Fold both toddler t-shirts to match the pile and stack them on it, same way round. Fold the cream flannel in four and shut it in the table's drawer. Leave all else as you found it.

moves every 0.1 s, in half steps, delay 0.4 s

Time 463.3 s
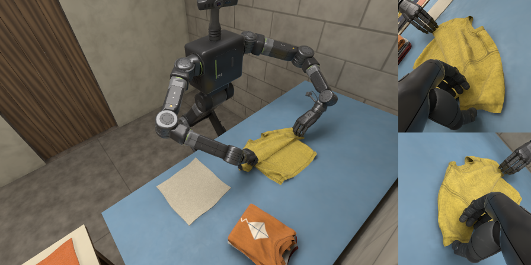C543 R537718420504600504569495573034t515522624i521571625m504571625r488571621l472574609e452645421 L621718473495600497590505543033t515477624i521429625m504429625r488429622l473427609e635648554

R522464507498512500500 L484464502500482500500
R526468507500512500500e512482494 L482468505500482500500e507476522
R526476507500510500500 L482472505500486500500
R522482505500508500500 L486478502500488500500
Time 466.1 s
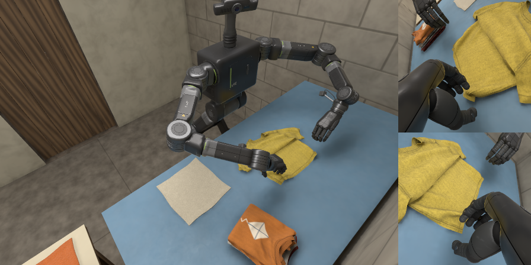C543 R561705396503600503578496562034t515522624i521571625m504571625r488571621l472574609e469639395 L633705448496600497579505561033t515477624i521429625m504429625r488429622l473427609e655640537

R520516503500494500500t500501500i500499500m500499500 L496514486500472500500t500498500i500503500m500502500
R522518505500494500500t500505499i500497499m500498499 L494516484500468500500t500496500
R524518505500492500500t500498501i500500501m500499501 L491518482500466498500t500502500
R526520505500492500500 L491520482500466498500t500497500i500502500
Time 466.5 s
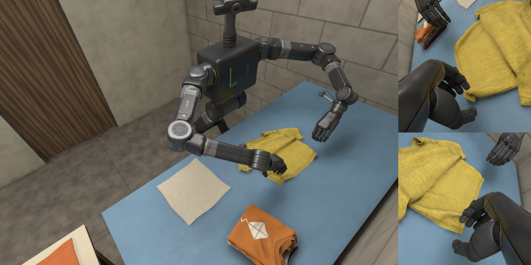C543 R562706397503600503577495563030t515525624i521569625m504569625r488569621l472571609e472641395 L632706447496600497575505566031t515476624i521429626m504430625r488431622l473429609e654641537

R526520503498492500500 L491520480500466498500t500502500i500501500
R524520503498492500500 L493518482498468500500e500492488
R520518503500492500500 L494516484498470500500i500499500e502484486
R516514504500494500500 L494514486500474500500e499490482
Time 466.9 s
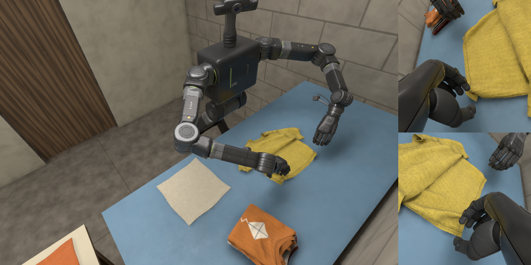C543 R567709397503600503574495567025t515527624i521567625m504568625r488568621l472571609e478643395 L631710444497600496559505580026t515473624i521432625m504432625r488432622l473429609e654641537

R514510504500496500500 L494512490500480500500e500496486
R508504502 L496504494500488500500
hold
hold
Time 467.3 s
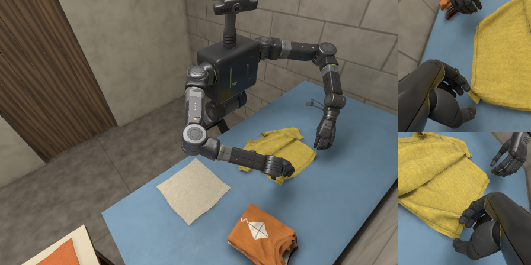C543 R572714398503600503570496571027t515526625i521567626m504568626r488568621l472571609e484646395 L630714440498600496541505591027t515474624i521432625m504432625r488432622l473429609e654639534

hold
R500504502 L498504500
R500510502 L498512500
R500518502 L498518498500500498500
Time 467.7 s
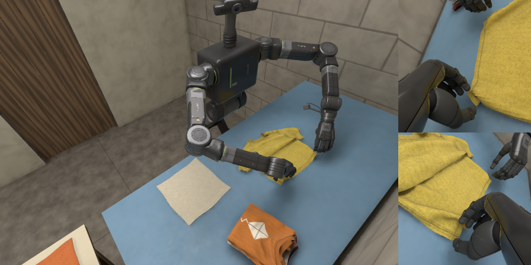C543 R573715398503600503569496572027t515526625i521567626m504568626r488568621l472571609e486647395 L630715439498600496534505594027t515474624i521432625m504432625r488432622l473429609e654638533

R500522500500500498500 L498522498
R502524502 L498524498
R502522502 L498524498
R502520502 L498520498
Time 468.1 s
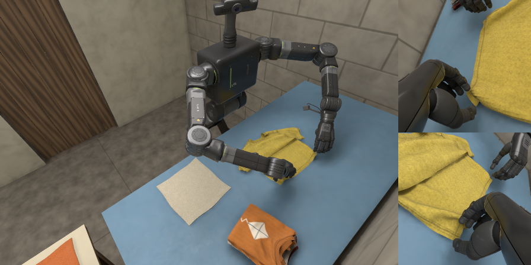C543 R573718398503600503570496572027t515526625i521567626m504568626r488568621l472571609e486648395 L630718438499600496534504594027t515474624i521432625m504432625r488432622l473429609e654640533

R500514502 L498516498
R500508502
hold
L498498502
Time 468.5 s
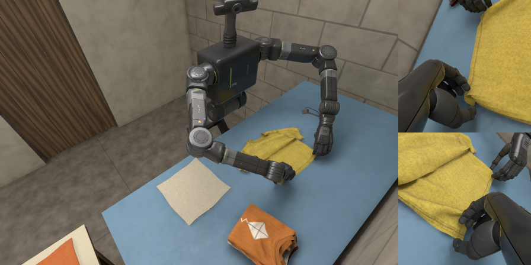C543 R574722398503600503570495572027t515526625i521567626m504568626r488568621l472571609e488651396 L630722438499600496534504594027t515474624i521432625m504432625r488432622l473429609e653642531

hold
hold
hold
R498500500 L498500502
L498502502
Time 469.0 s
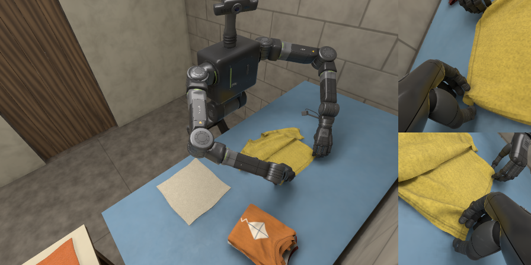C543 R574723398503600503569495572027t515526625i521567626m504568626r488568621l472571609e488652396 L630723437499600496534504594027t515474624i521432625m504432625r488432622l473429609e653643531

R498502502
R500502502 L498502500
R500502502 L498502500
R500502502 L498502500
L500502502
R498502502 L500502502
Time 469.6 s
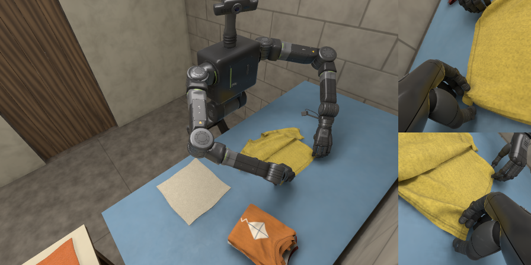C543 R574724398503600503569495572027t515526625i521567626m504568626r488568621l472571609e488652397 L630724437499600496534504594027t515474624i521432625m504432625r488432622l473429609e653643530

L500502502
Rm500501499 L500502500
hold
Rt500500499
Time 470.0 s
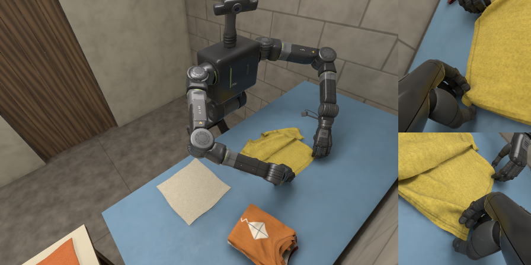C543 R574725398503600503569495572027t515526625i521567626m504567626r488568621l472571609e488652397 L630725437499600496534504594027t515474624i521432625m504432625r488432622l473429609e653644530

L498502502
hold
Ri500501499 Li500501500
Lt499499501
Rt500501501i500496500m500499501r500498500l500497500 Lt500498500i500502500m500502500r500503500l500503500
R500500502t500503501m500496501r500496500l500495500 L498502500t500495500i500504500m500505500r500505500l500505500
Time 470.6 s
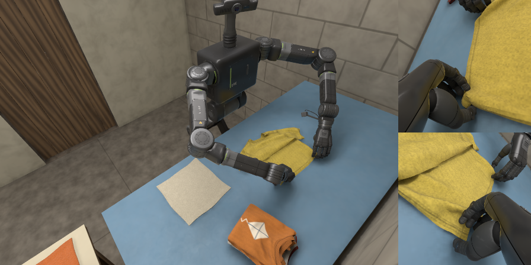C543 R574725398503600503569495572027t515526624i521567626m504568625r488568621l472571609e488652397 L630725437499600496534504594027t515475624i521432625m504432625r488432622l473429609e653644530

R502500504l500495500 L498502498t500494500i500504500r500505500l500505500
R504502506t500505500i500494500m500495500r500496500l500495500 L498502496i500504500m500505500r500505500l500505500
R504502508t500507500i500494500m500494500r500496500l500495500 L498502496t500495500i500504500m500505500r500505500l500505500
R504500508i500494500m500494500r500496500l500495500 L498502494t500494499i500504500m500505500r500505500l500505500
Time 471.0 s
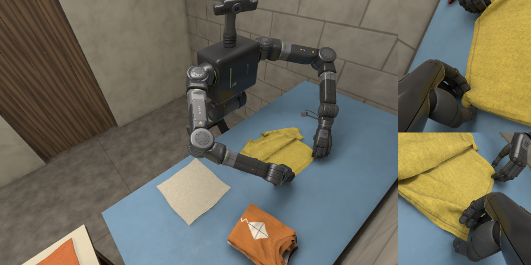C543 R574725398503600503570495572025t515526625i521565626m504567625r488566621l472568609e488652397 L629725437499600496534504594025t515474624i521434625m504434625r488434622l473432609e653644530

R504500508t500507500i500493500m500495500r500496500l500495500 L496502494t500493499i500505500m500505500r500505500l500505500
R504500506t500507500i500494500m500494500r500496500l500495500 L496500494i500505500m500505500r500505500l500505500
R504500506t500507499i500493499r500496500l501495500 L496500496t500496500i500504500m500505500r500505500l500505500
R504500506t500507500i500493499m500495500r500496500l501495500 L496500496t500496500i500505500m500505500r500506500l500505500
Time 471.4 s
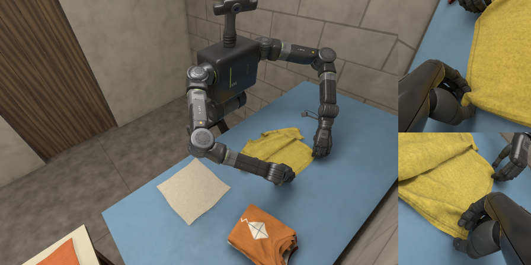C543 R575724399503600503570495572014t515531625i521559626m504560626r488561621l472562609e489652397 L629725436499600496534504594014t515469625i521439625m504440625r488441622l472438609e653644529

R504500506t500507500i500494499m500494500r500496500l500495500 L496500496t500496500i500505500m500505500r500506500l500506500
Ri500494499r500496500l500495500 Lt500495500i500505500m500506500r500506500l500506500
R500502502t500504498m500494499r500496500l500495500 L498502500t500494500i500505500m500506500
Rt501512496i499494498m500498498r500493500 Lt500493499i500505499m500506499
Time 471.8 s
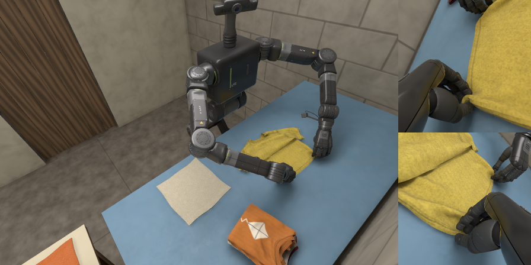C543 R576725400503600503569495572002t515537625i521553626m504554626r488557621l472556609e490653397 L629725435499600496534504594004t515464624i521444625m504445625r488446622l472444609e652644528

Rt502518494i499491497m500496498 Lt500492498m500504498
R498500500t502524492i499489496m500496497 Lt501485495i499508497m501506497
L498502502t501479493i499510496m501507496
Lt502478492i499511496
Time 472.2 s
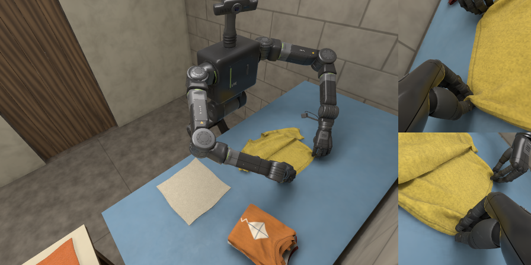C543 R576724400504600503569495572000t514536626i521550626m504550626r488552621l472550609e490653397 L629725434499600496534504594000t515463626i521448626m504449627r487452622l472450609e652644527

hold
R498502502 Lm501507496
L498500502
hold
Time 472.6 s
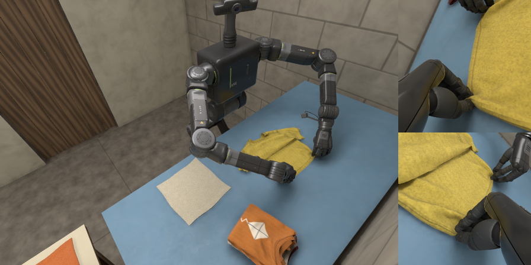C543 R576724400503600503569495572000t513538626i522548625m504551625r488547621l472549609e490653397 L629725434499600496534504594000t515463626i522450625m504451626r488453622l472451609e652644527

hold
R498494500 L500494502500504500500t501478492
R498486498500500502500 L502486502500506502500
R500480496502502502500 L506478502500510502500
R500476496502504502500 L508474500502512504500
R502472496502504504500 L510472500502514504500
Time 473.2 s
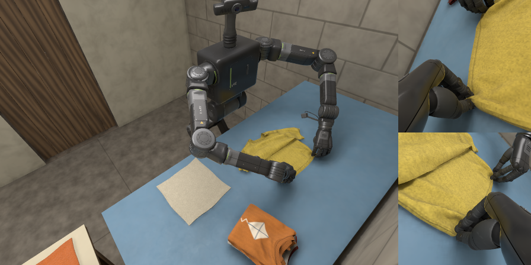C543 R576724400503600503569495572000t513539625i522548625m504551625r488547621l472549609e490653397 L628725435499600496535504594000t516463626i522450626m505451626r488453622l472451609e652644527

R502470494502504504500 L510470496502514504500
R506472492504504504500 L512472494502514504500
R506474490504504504500 L512474492502516506500
R508478488504504504500 L514478492502516506500
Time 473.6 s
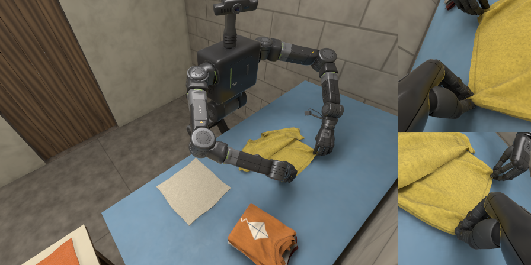C543 R576720399502600504571496570000t513541625i522545624m503553626r488547621l472549609e489651396 L630720434497600497542504591000t516463626i522450626m505451626r488453622l472451609e653644528

R508478486502506502500 L516480490502516504500
R509482484502506502500 L518480485502516504500
R513482482502506502500 L517482483502514502500
R515486480502506502500 L519484481502514502500
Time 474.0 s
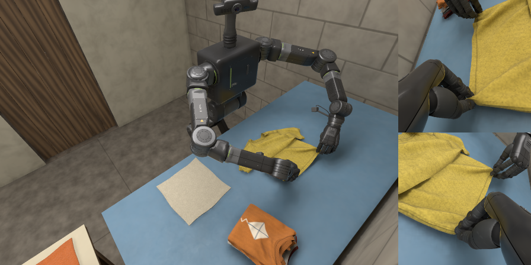C543 R578715397499600507573496568000t513542625i522545624m503553626r488547621l472549609e491649396 L633715433493600499551504586000t516463626i522450626m505451626r488453622l472451609e652645526

R517486477502506502500 L521488481502514502500m500507497e489496458
R515490478502506502500 L521490479502512502500e485498460
R515492480502504502500 L519492481500510502500e485504462
R511494484 L515494484500508502500e485504464
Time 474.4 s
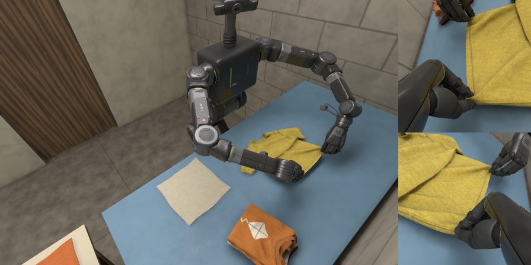C543 R581712393498600509576496565000t513542625i522545624m503553626r488547621l472549609e494648396 L637712429491600502560504580000t516463626i522450626m505451626r488453622l472451609e650646521

R512496488500502500500 L512496488502508500500e485502470
R506496492 Le491502478
R502498498500502500500 L502496498500502500500
hold
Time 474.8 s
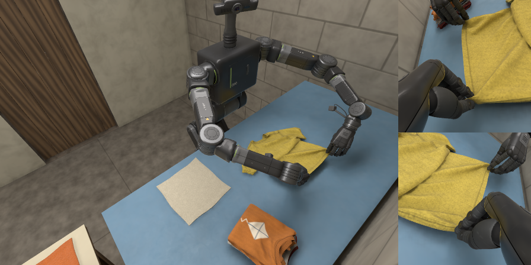C543 R583711389497599511578496563000t513542625i522545624m503553626r488547621l472549609e499647396 L640711426489599503565505576000t516463626i522450626m504451626r488453622l472451609e648646514

hold
hold
hold
hold
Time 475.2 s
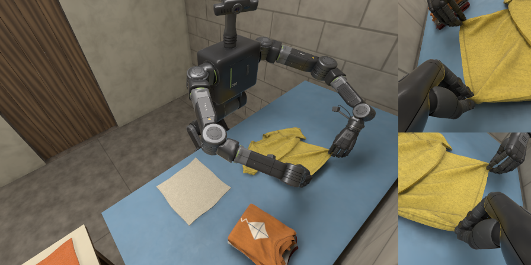C543 R584711388497599511578496562000t513542625i522545624m503553626r488547621l472549609e501647397 L641711424489599503567505574000t516463626i522450626m504451626r488453622l472451609e647647511

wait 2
R502496496498502498500 L502498498498500498500
R506498490494502496500 L508498494494500494500
R511498484492504494500 L512498488492502490500
R513498482490504492500e504494500 L516500486490502488500
R515500480488506490500e502494500 L515502482488502486500
R515502478486506490500 L517504481488500486500
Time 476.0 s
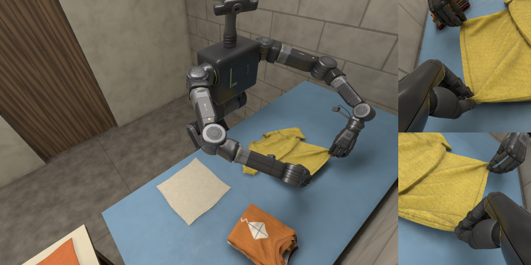C543 R585711387498600509579496561000t513542625i522545624m503553626r488547621l472549609e501647397 L642711424491600502567505574000t516463626i522450626m504451626r488453622l472451609e647647511

R515504480486508490500 L517504479488502484500
R515506478486508488500 L517506479486502484500
R515508478486506490500 L515508480486502486500
R515510478488504490500 L515510480488502488500
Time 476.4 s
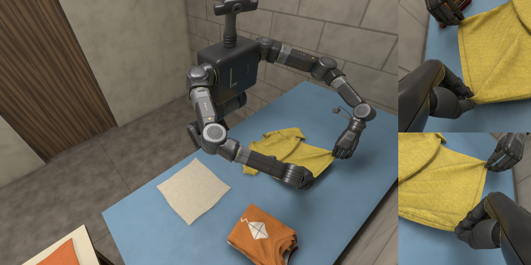C543 R588711383503600503581496559000t513542625i522545624m503553626r488547621l472549609e501647397 L645712420498600495568505573000t516463626i522450626m504451626r488453622l472451609e646647510

R515512482490504492500 L513514480492502490500
R511516482490504494500 L513518484492502490500
R509518484490504494500 L512518486494502492500
R508520486492504494500 L510518488494502492500
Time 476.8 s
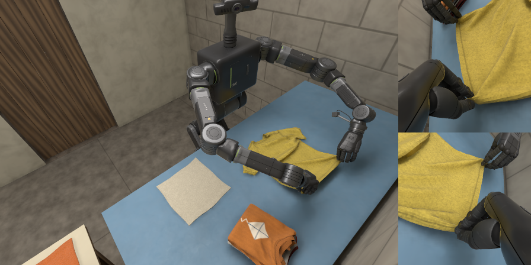C543 R591713378509599493583496556000t513542625i522545624m503553626r488547621l472549609e501648397 L649713415507599486569505572000t516463626i522450626m504451626r488453622l472451609e645649509

R508516490494502494500 L506514490494502494500
R506512494494502496500 L504514492494502494500
R504506496
R500502500
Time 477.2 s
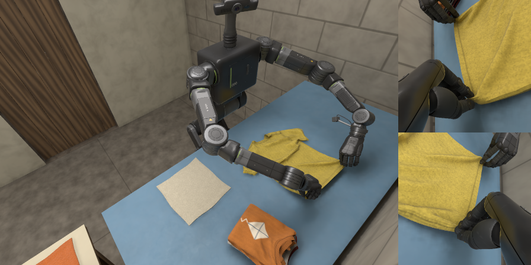C543 R594717374513598486584496554000t513542625i522545624m503553626r488547621l472549609e502651398 L652717411513597481571504571000t516463626i522450626m504451626r488453622l472451609e642651506

L500496502500500500500
hold
hold
hold
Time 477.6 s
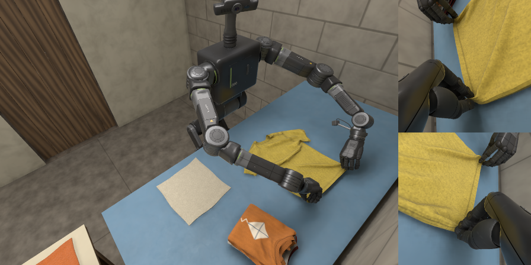C543 R596719372515597483585496553000t513542625i522545624m503553626r488547621l472549609e503652399 L653720410515596478572504570000t516463626i522450626m504451626r488453622l472451609e641653505

hold
R500502502 L498502502
R500506502502500500500 L498506502
R500510502 L498510500
R500510502502500502500 L498508500
hold
